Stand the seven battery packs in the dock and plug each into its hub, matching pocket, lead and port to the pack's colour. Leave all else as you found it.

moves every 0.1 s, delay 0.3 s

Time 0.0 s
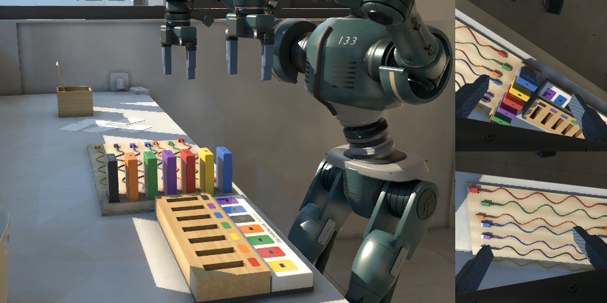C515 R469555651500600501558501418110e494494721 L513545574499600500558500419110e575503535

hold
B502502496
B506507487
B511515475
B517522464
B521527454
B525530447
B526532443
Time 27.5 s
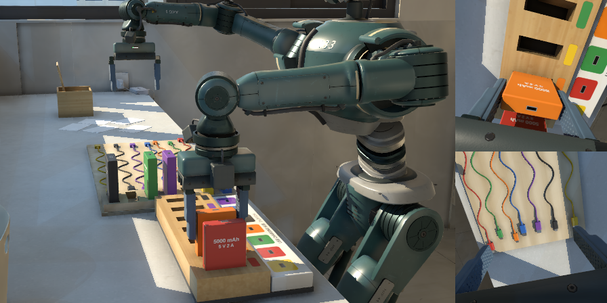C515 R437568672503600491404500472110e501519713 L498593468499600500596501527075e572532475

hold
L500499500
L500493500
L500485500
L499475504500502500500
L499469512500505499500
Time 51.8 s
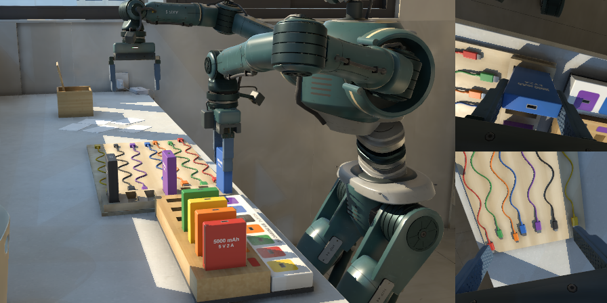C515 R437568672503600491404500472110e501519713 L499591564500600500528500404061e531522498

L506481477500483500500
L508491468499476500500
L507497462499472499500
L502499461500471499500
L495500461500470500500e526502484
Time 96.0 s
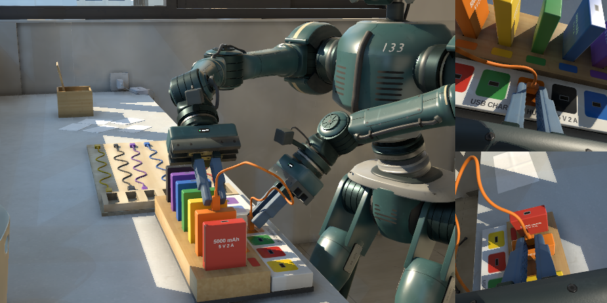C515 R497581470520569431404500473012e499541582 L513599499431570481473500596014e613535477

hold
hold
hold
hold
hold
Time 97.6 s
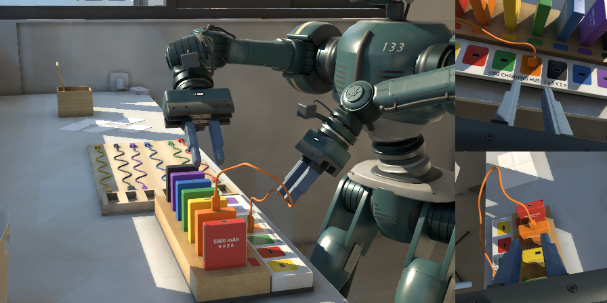C515 R493566486519573435404499471027e487528599 L531588505443581487480502598029e625521478

R492498564515492506500 L534497512503511475500
R492498562515493505500 L525497508502508482500
R493498552513494505500 L514499505501505489500
R496499537510495504500 L506500502
R498500521506497502500 L501500500
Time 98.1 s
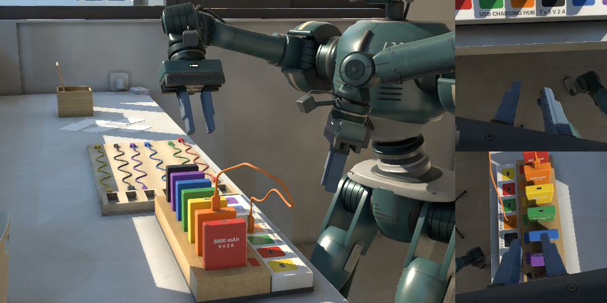C515 R489563518518589457409498459027e481520618 L550587512485599499502501600029e623514480

R499500509
hold
hold
hold
B500498497
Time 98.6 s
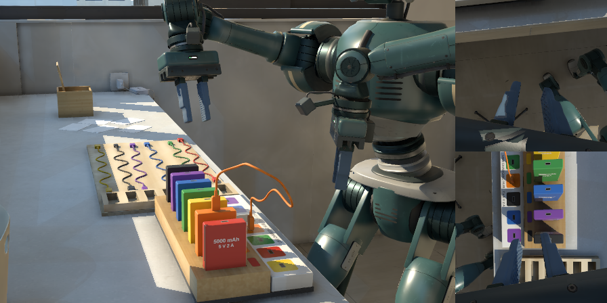C515 R487562532515594469411500454027e480518624 L553586513491600500505500600029e623514480

B500493487
B499487474
B498480461
B497474449
B497470441
B496467435
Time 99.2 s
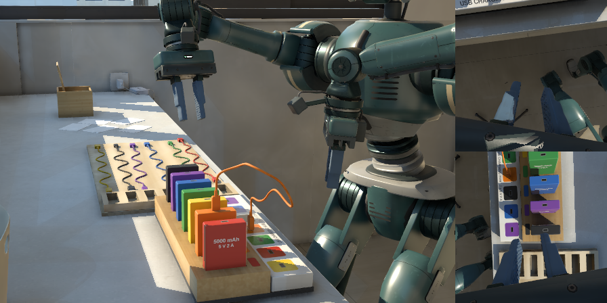C515 R483562538514594469410500457027e479518630 L548587516491600501509500600029e616514482

B496466432
B496466433
B496468436
B496471443
B497475451
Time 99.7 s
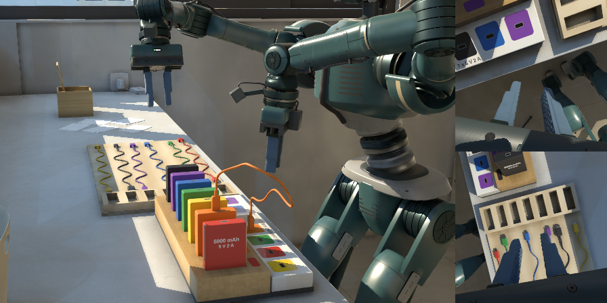C515 R461562584506594466402500481027e480518679 L518587547492600503533500595029e573514499

B498481462
B499488475
hold
hold
hold
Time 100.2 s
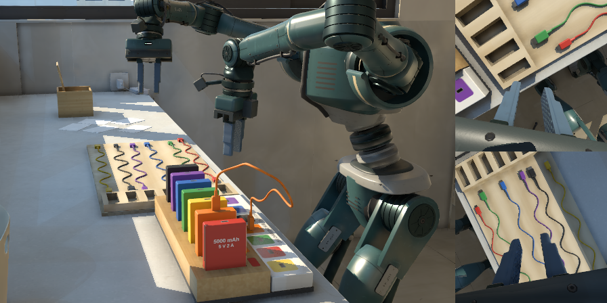C515 R452562622500594465400500499027e488518708 L502586575492600504549500587029e549514515

hold
hold
hold
hold
R501504507504499501493 L498502501497503498493
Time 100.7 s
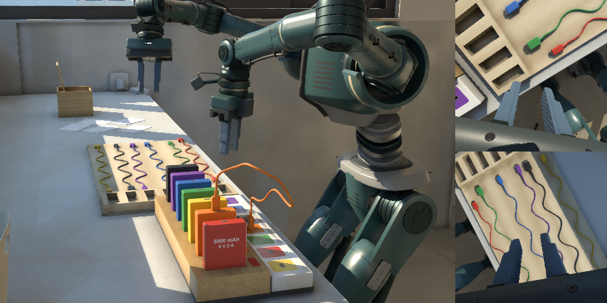C515 R452562623500594466400500499027e488518708 L502587575492600504550500587029e549514515

R503510516509498501500 L496504502493507495500
R505519530515497502500 L493507505488512490500
R506526541521495503500 L490509506484516487500
R507529548525494503500 L489509506481519486500
R508530552527494503500 L488509506480520485500
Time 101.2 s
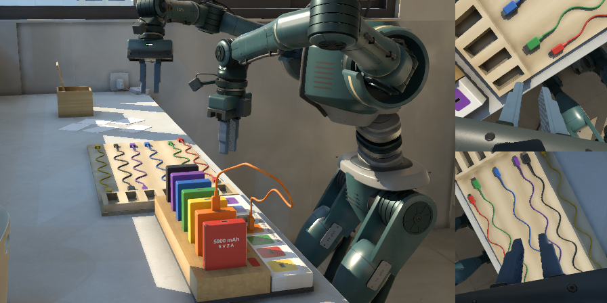C515 R453565628499597474400499497020e488518709 L501588576497600498556503583022e542513521

R508530553528494504500e502496502 L487509506480520485500
R507530553529494504500e502496501 L486509506480520485500
R507528552528494504500 L486508506481520485500
R508527551528494504500 L486508506481519485500
R507527550527495503500 L488511505484516488500
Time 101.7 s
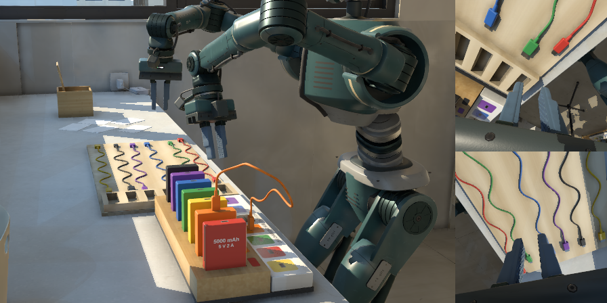C515 R456580654493598520401496485020e490516712 L494592579517590461582508556022e522515546

R506527546525495503500 L491515504489512492500
R505525535520496503500 L495515501494506496500
R504524523514497502500 L499512500
R502518511 L500507500500501500500
R501512504502500500500
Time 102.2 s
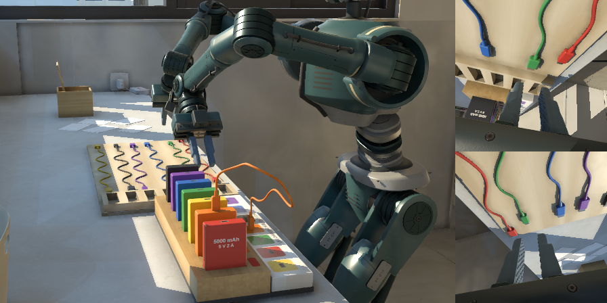C515 R459593678483579559403498474020e489519711 L488597581521572434595501531022e514522564

R500505501
hold
hold
hold
hold
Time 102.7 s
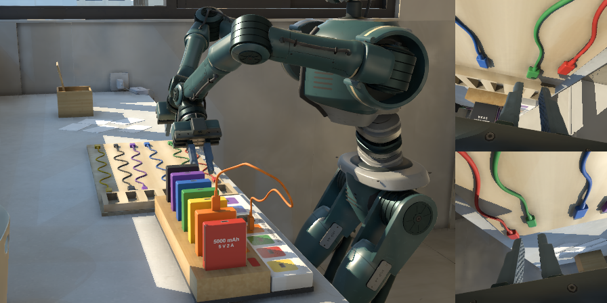C515 R461601685480571568404500472020e487523709 L488601581520571432596500529022e514525566

L500500499
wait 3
R499504500 L500503500
R498508500 L500507499
R497512500 L500511499
R497513499 L500513500500501500500
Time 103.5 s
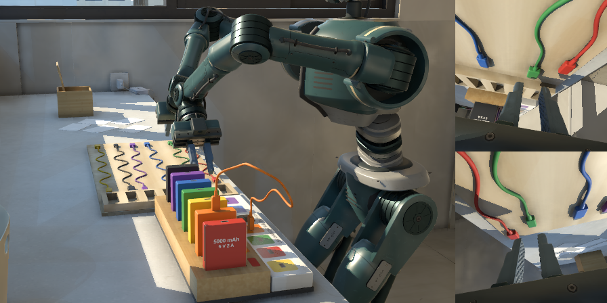C515 R461601684480571568404500472020e487523709 L488601581520571432596500529022e514525566

R498512500 L500511500
R499508500 L500507500
R500504500 L500503500
hold
hold
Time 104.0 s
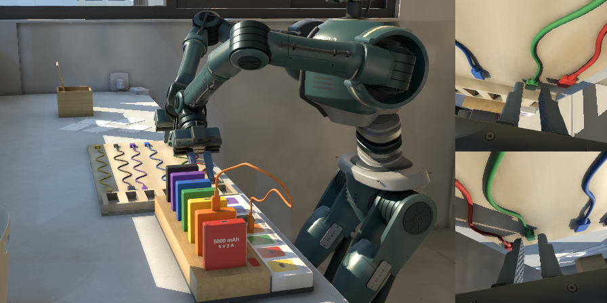C515 R459607684480571568404500472020e486526708 L488606581520571432596500528022e513528566

R500501500500500500480 L500501500500500500477
hold
hold
hold
hold
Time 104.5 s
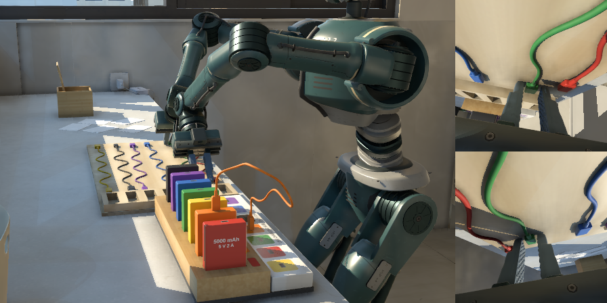C515 R459608684480571568404500472014e486527707 L488607581520571432596500528017e513528566

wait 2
L500499500
R500498499 L499495501
R500493498 L499488502
R500485494498501500500e502489500 L501482503502497502500
R500477487495501499500 L504478502506493505500
R499471476489502498500 L508480498511488509500
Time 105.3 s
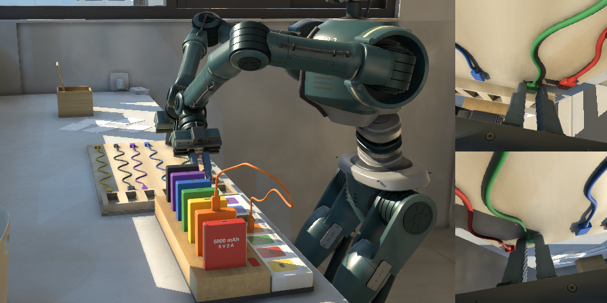C515 R459607684480571568404500472012e486526707 L488605581520571432596500528014e513527566

R497469465482504498500 L512485494516484512500e516477458
R495468456476506497500 L514488493519481514500
R494468451473506496500 L515488492520480514500
R493468449472506496500 L514488492520480515500
R493467449472506496500 L514488492520480515500
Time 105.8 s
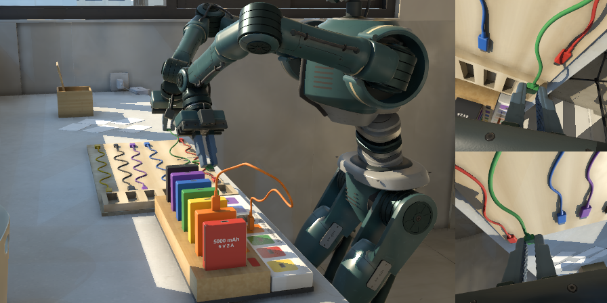C515 R459594672485583553403497477012e487520709 L492596580519585450588507546014e518518555

R493467448471507496500 L513488492520480514500
R493466448471507497500e500498498 L512488492519481514500
R492466450472506497500e500499498 L510489493516484512500
R493466452474505497500 L507491495511488508500
R494473460478505497500 L503495498506493505500
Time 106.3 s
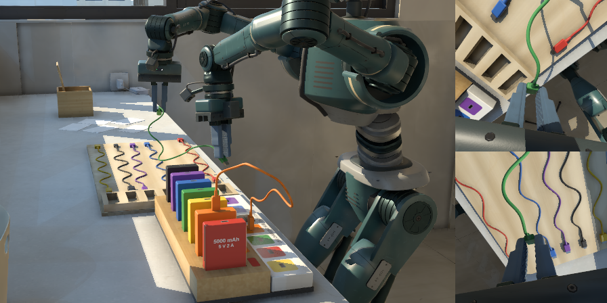C515 R455577645496600505401497491012e488518710 L499590576504599490563505577014e536513526

R495481472484504498500 L501498499503497502500
R497489484491502499500
hold
R500499499499500500500
hold
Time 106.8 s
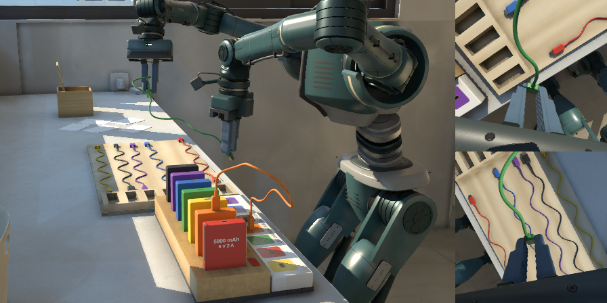C515 R452562624500595468400500500012e488519708 L502586575492600505550500587014e550515514

hold
hold
hold
B500500503
B500501513
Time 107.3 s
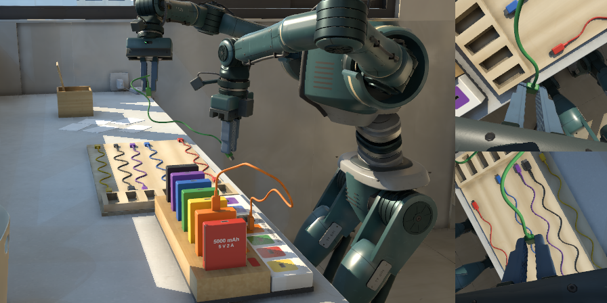C515 R452562623500594466400500500012e488519708 L502587575493600505550500587014e550515514

B500502528
B501502543
B501503555
B501504565
B501504571
